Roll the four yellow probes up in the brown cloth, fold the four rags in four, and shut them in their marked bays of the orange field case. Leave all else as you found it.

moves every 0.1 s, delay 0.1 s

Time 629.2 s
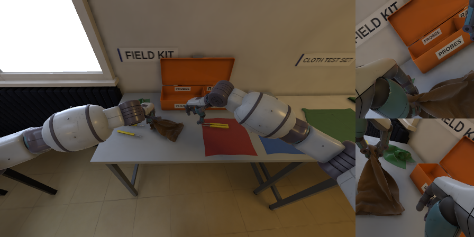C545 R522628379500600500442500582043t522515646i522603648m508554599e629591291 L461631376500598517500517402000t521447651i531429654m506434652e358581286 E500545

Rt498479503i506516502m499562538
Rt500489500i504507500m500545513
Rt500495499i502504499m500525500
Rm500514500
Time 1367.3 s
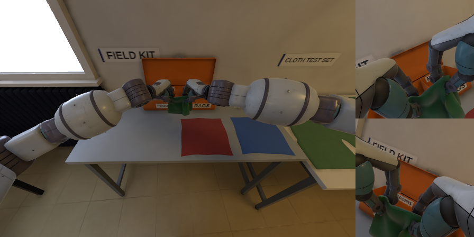C545 R510601389471590533482461590000t522550651i530570654m506570653e635558297 L489602389530590533483539410000t522451653i530431655m506434654e366588293 E500545

Lt502477491i499517493 B500460499
B500460499
B500461500
B500463500
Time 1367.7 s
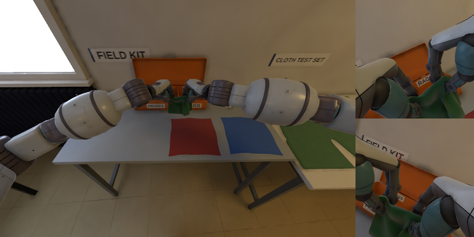C545 R510601389471590533482461590000t522550651i530570654m506570653e635558297 L489602389530590533483539410000t522451653i529431655m505434654e366588293 E500545

B500466500
B500469500
B500471500
B500474500
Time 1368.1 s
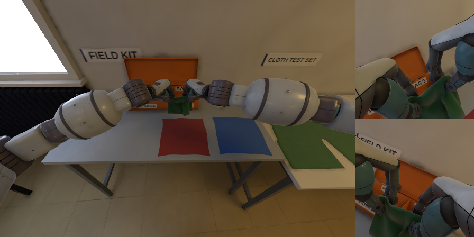C545 R510601389470590533482461590000t522550651i530570654m506570653e635558297 L489602389530590533483539410000t522451653i529431655m505434654e366588293 E500545

B500478499
B500482499
B500487500
B500491500
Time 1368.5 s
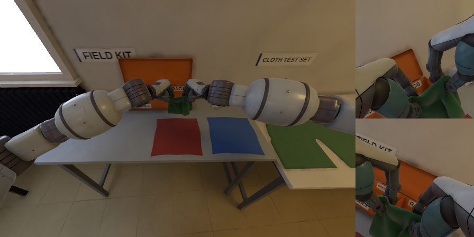C545 R510601389470589533482461590000t522550651i530570654m506570653e636558297 L489602389530590533483539410000t522451653i529431655m505434654e367588293 E500545

B500495500
hold
hold
R499500501 L499500501
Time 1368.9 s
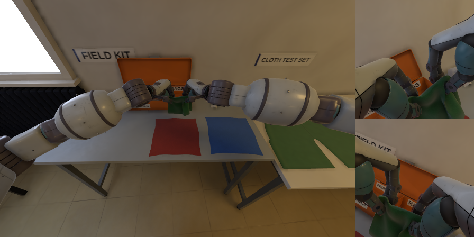C545 R510601389470590533482461590000t522550651i530570654m506570653e637558297 L489602389530590533483539410000t522451653i529431655m505434654e368588293 E500545

R499500504 L499500504
R500499509 L500499509
R500498516 L500498516t502480492i500515494m501506497
R499498522501500500500 L499498522501500500500t502478492i500517494
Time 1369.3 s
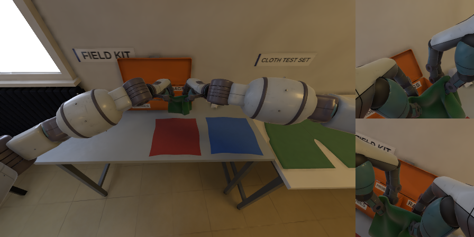C545 R510601391471590533482461590000t522550651i530570654m506570653e636558298 L489602391530590533483539410000t521451653i529431655m505434654e369588294 E500545

R498498528e490497510 L498498528t503477491i500517493m501507497
R498498532e488496512 L498498532501500500500
R498496535501500500500e487496513 L498497535502499500500i499517493
R498499535501500501500e486499513 L498498535
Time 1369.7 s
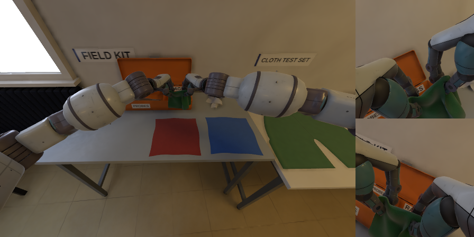C545 R509600403471589534482460590000t522550651i530570654m506570653e632557302 L489601403529589534483540410000t522451653i530432655m506434654e372587297 E500545

R498497535502500501500e485498513 L498497535
R498497535e484497513 L498496535502500500500
R498498535502500500500e484498513 L499498534
R499500535e483499513 L498499534502500499500
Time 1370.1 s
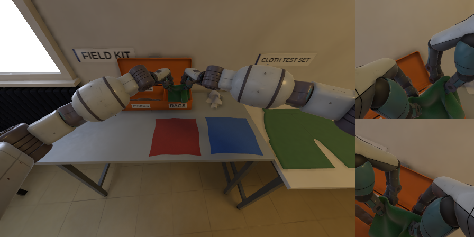C545 R508599417470589535482459589000t522550651i530570654m506570653e626556308 L488600417529589536483541411000t522451653i529432655m506434654e377585303 E500545

R499501535502500500500e483501513 L499501535502500499500
R499501535e482501513 L499501535
R500503534502500500500e481501513 L500503535502499500500
R500503535503501500500e481501512 L500502535503499500500
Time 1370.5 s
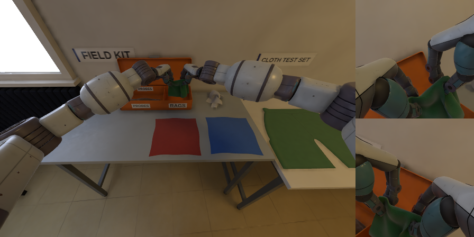C545 R508599431470588536482458589000t522550651i530570654m506570653e619555313 L488600431530588537483543411000t522451653i529432655m506434654e383583308 E500545

R500504535 L500503535
R500506534502500500500 L499505534502500500500e518495513
R500505535503500500500 L500505535503500500500e519494513
R500506534 L500506534e521495513
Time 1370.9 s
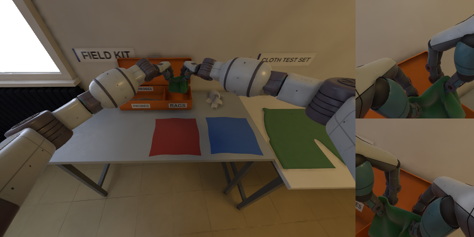C545 R508601446470587538482455587000t522550651i530570654m506570653e611554318 L487602446529587539483545412000t522451653i529432655m506434654e391581313 E500545

R500511533502501500500 L500511532502500500500e522498512
R500514530502500500500 L500514530502500500500e522499510
R500519524502500500500 L500517525502499500500e520502508
R500517519 L500516520502499499500
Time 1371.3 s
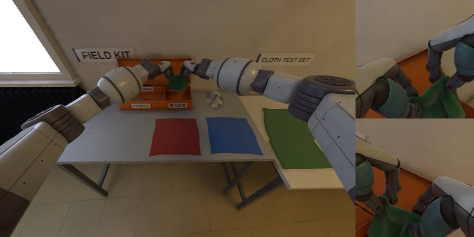C545 R508606459470586540482453587000t522550651i530570654m506570653e601555323 L487607458529586541483547413000t522451653i529432655m506434654e400579319 E500545

R500515513502501500500 L500514513
R500510509 L500510508502500500500
L500505504t502479492i500515494m501506497
R500501501 Lt501486495i500511496m500504498
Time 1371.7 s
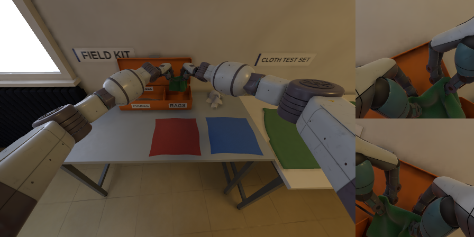C545 R508611464470586542482452586000t522550651i530570654m506570653e595559325 L487612463529586543483548414000t522451653i529431655m506434654e405580320 E500545

Lt501489497i500509497m500503499
hold
hold
hold
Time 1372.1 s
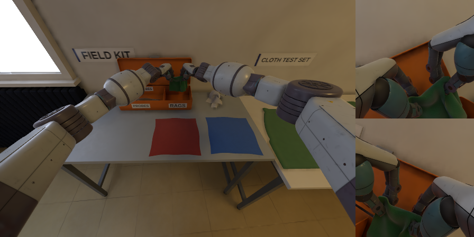C545 R508611464470586542483452586000t522550651i530570654m506570653e594559326 L487612464529585543484549414000t522451654i530431655m505434655e406581321 E500545

hold
hold
hold
hold
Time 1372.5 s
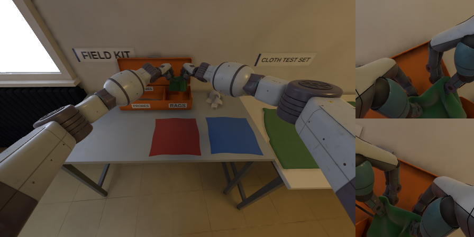C545 R508611464470586542483452586000t522550651i530570654m506570653e594559325 L487612464529585543484549414000t522451654i530431655m506434655e406581321 E500545

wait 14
R500502501 L500502501
R500504502 L500504502
R500505503501499500500 L500505503
R501505503 L500505503
